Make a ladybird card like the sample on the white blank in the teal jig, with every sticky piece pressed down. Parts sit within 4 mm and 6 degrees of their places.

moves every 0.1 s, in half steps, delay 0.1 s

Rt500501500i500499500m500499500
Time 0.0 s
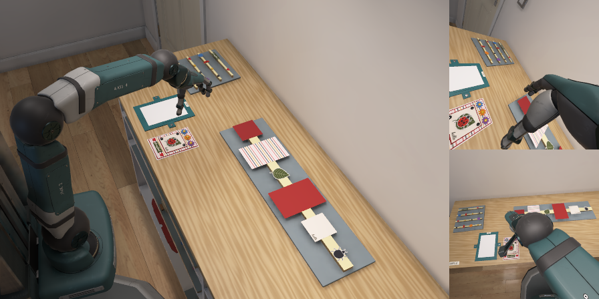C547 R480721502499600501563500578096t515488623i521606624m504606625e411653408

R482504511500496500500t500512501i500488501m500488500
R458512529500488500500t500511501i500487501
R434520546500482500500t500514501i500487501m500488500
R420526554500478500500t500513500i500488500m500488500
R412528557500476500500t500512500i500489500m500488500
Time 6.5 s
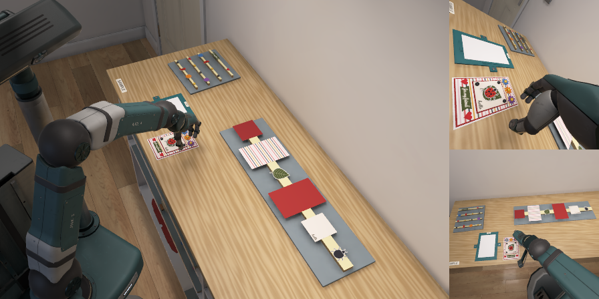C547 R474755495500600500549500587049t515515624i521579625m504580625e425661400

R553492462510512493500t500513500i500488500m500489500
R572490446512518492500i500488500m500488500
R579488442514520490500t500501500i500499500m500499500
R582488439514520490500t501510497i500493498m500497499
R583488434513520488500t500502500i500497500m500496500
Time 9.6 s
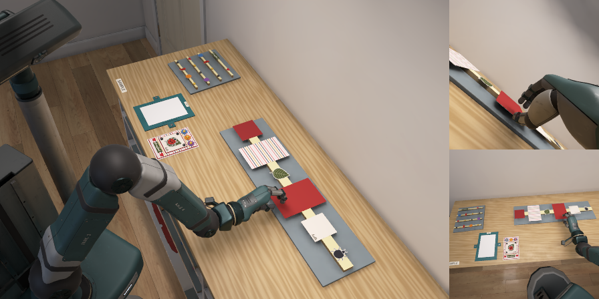C547 R542761437565569531563428530020t515529624i521564625m504564626e453669390

R522504510
R524498510
R522500510
R522500510
R522498510
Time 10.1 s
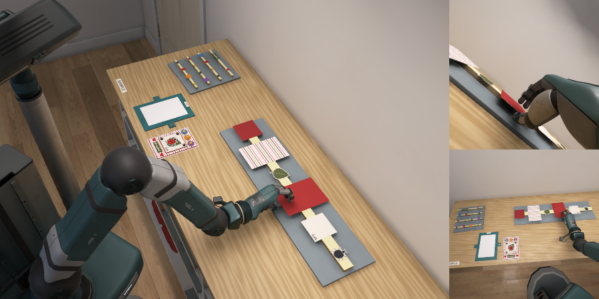C547 R548763440565569531563428530020t515529624i521564625m504564626e456672392

R521496508
R519494507
R510496505
hold
R500500500
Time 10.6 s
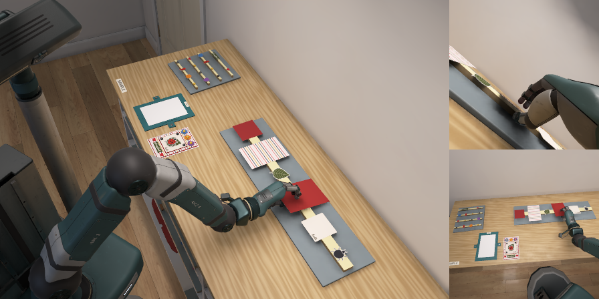C547 R552762442565569531563428530020t515529624i521564625m504564626e457673392

hold
Rt500505500i500496500m500494499
hold
Ri500496500m500495500
Rt500504500i500496500m500496500
Rt500503500i500496500m500496500
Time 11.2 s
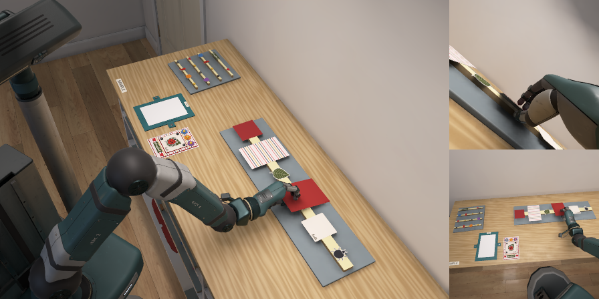C547 R552762442565569531563428530010t515534624i521560625m504558625e457673392

Rt500503500i500496500m500495500
Rt500504500i500495500m500500501
Rt500499500i500495500
Rt500501500i500499500m500498499
R500500500t500505498i500498498m500496498
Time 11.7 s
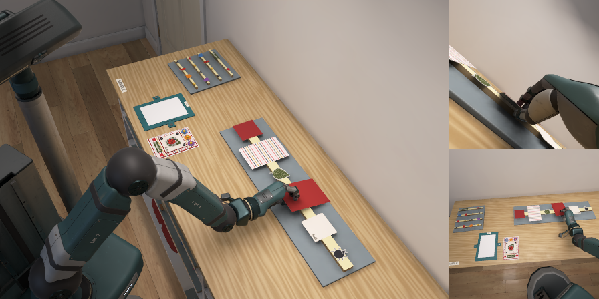C547 R552762442565569531562428530007t515534625i521556626m504557626e457673392

Rt500507498
Ri500498499
hold
Ri499497500
Rt500504499
R500496500
R507476502
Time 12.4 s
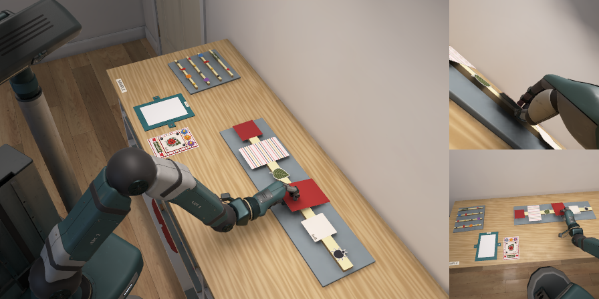C547 R552762442565569531562428530004t515537624i521556626m504556626e457673392

R512452507
R517440508
R522436510i500498499
R524438510
R522436512m500499500
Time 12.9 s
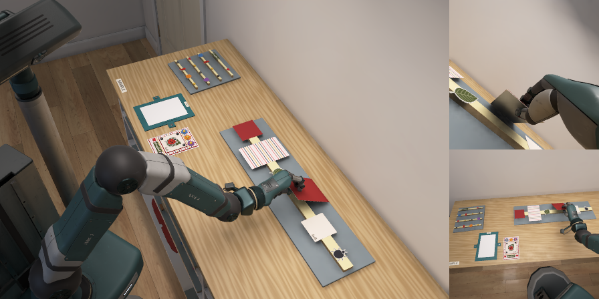C547 R556748444565569531563428530000t515539623i520553625m504554625e451668389

R501430518500498500500
R473430529500494500500
R444454545500488500500
R427486559500486500500
R421504565500484500500
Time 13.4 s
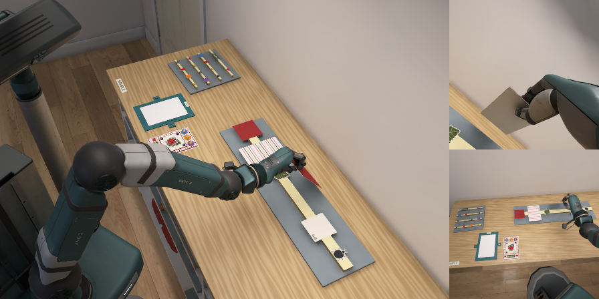C547 R550734453563570535561428534000t515539623i520553625m504553625e441662388

R418504568500482500500
R415504566500482500500
R412504563501482502500m500499500
R411504559501482502500
R408502556500482500500m500498499
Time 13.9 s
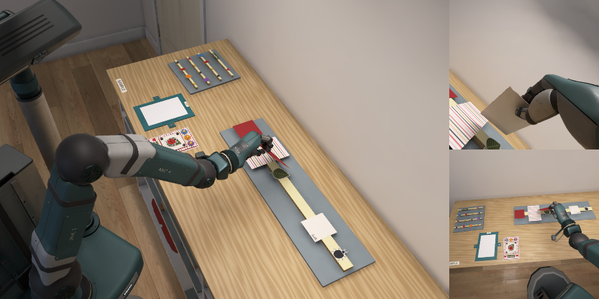C547 R528735469556570545555428543000t515539623i520553625m504553625e433659389

R405504555500480500500
R405504553500480500500
R404504549500480500500
R403504545501480502500
R404502542501480502500
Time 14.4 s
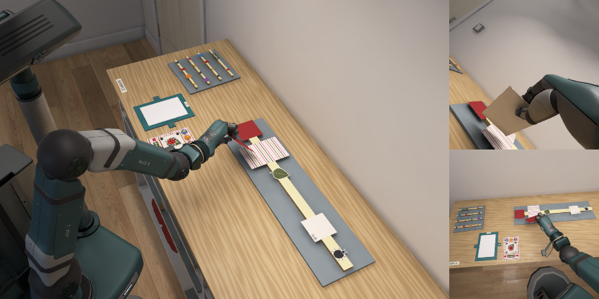C547 R503736482548570554546428552000t515539623i521553625m504552624e426657390

R409502539500482500500
R422504533500484500500
R437502527501486502500
R461502516
R485500506
